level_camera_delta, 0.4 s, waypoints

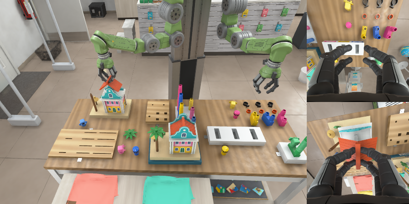R -301 691 969, 0 100 -1, 98 0 -18, 6, tips 19 -10 146, 18 12 145, -18 11 146, -18 -11 146. L 565 689 822, 0 100 -1, 100 0 -7, 28, tips 18 22 146, 18 -22 146, -18 -22 147, -18 22 146. Base. Camera 986, -3 68 73, 100 4 0

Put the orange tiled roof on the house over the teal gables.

R498521519501487501494t500515493i500479489m500477488r500523488 L501500500500500500501t500500500i500500500m500501500r500500500 B500500500
